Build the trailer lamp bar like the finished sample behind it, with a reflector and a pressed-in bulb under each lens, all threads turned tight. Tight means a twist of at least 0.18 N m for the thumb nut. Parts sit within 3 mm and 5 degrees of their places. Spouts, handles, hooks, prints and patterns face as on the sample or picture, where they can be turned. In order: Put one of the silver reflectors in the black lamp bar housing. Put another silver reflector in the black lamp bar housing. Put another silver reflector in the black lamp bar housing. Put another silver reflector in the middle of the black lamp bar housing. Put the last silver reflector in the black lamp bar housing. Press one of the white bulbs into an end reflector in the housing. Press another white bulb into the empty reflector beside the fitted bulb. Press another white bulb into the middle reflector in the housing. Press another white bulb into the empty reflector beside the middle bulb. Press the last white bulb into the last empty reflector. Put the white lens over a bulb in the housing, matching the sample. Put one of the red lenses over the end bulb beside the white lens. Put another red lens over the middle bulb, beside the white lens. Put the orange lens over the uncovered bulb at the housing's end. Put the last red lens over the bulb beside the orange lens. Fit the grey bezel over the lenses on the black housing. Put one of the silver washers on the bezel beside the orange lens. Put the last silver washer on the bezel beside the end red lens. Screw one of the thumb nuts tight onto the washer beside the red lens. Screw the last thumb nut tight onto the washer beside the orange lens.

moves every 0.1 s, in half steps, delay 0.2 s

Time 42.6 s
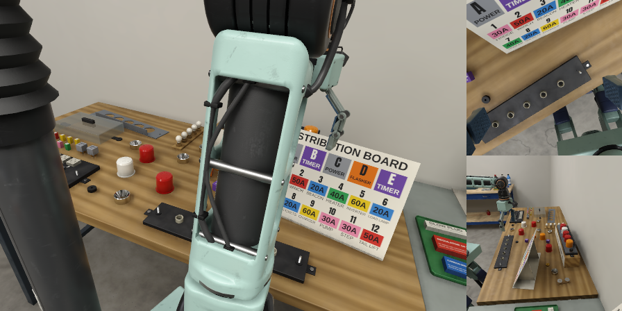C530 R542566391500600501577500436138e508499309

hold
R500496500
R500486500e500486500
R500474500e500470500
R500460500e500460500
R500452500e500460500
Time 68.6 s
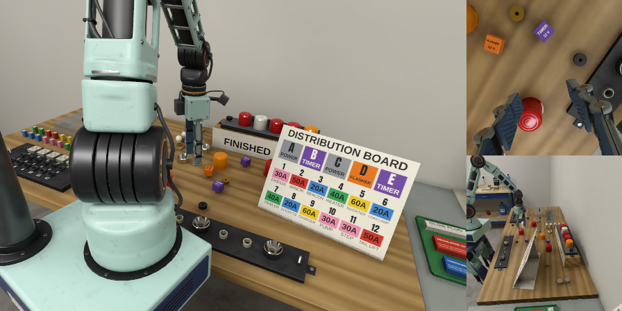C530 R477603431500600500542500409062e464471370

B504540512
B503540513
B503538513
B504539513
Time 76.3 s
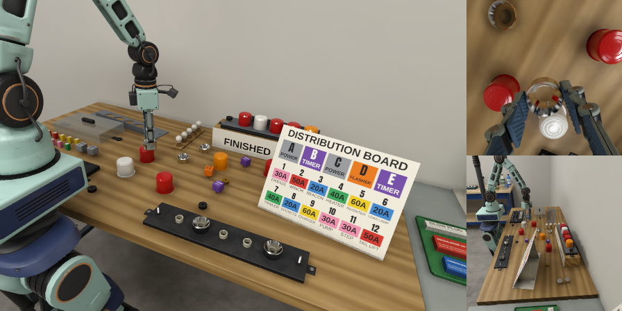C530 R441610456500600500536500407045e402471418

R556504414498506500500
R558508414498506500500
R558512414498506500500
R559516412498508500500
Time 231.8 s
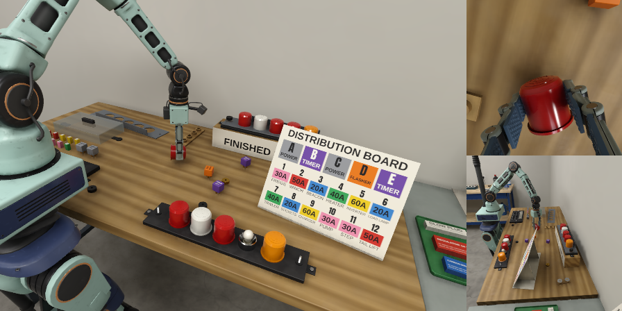C530 R461626473500600500521500402051e408492445

R500508500
R500518500
R500522500
R500520500500500500512
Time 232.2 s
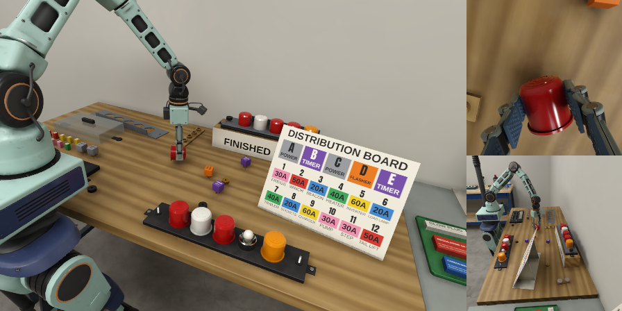C530 R461627473500600500521500402051e408492446

R500512500
R500504500
hold
hold
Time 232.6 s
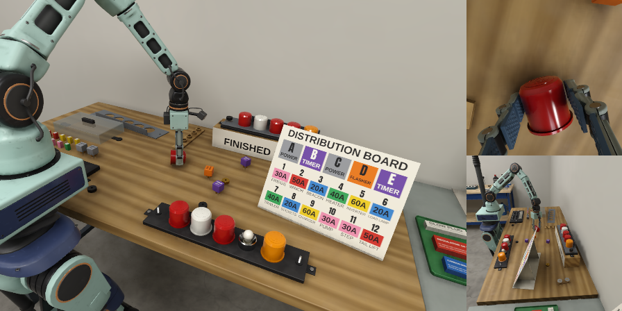C530 R461631473500600499521499402061e410494448

hold
R502500502498500514500
R502500502495500530500
R506502501492500537500
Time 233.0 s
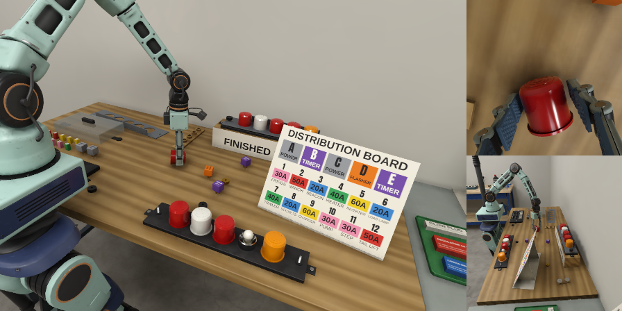C530 R460631473498600499521500402063e410494447

R506500501491500543500
R504500503491500545500
R506500501491502545500
R504502501491502545500
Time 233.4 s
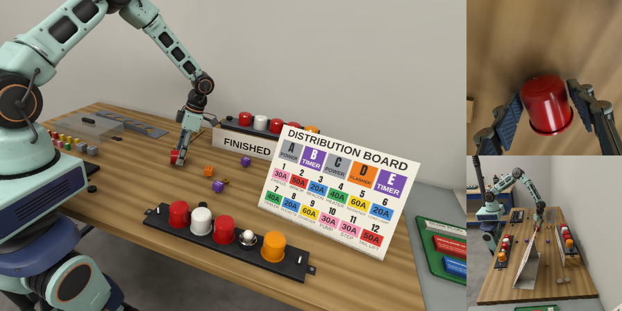C530 R462631473470595493521499402063e423503449

R502502500493500543500
R504502501494500539500
R502502500495500534485
R500502500497502520500
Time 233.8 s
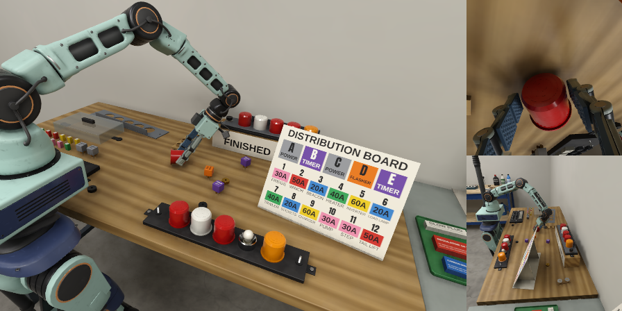C530 R463632474440579487521500402063e440521449

R500500500499502506500
hold
hold
hold
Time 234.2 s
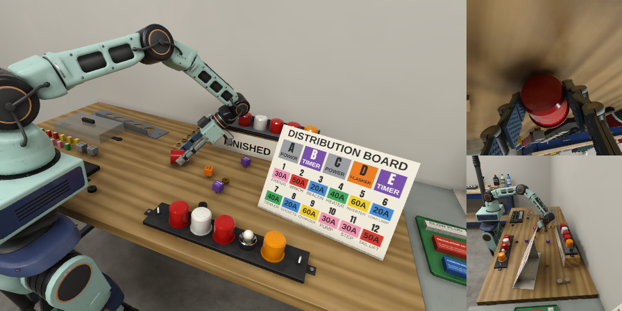C530 R463632474431571485520500402052e448533447

R500500500500500500495
hold
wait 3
R500490500500500498500
R500482500501500494500
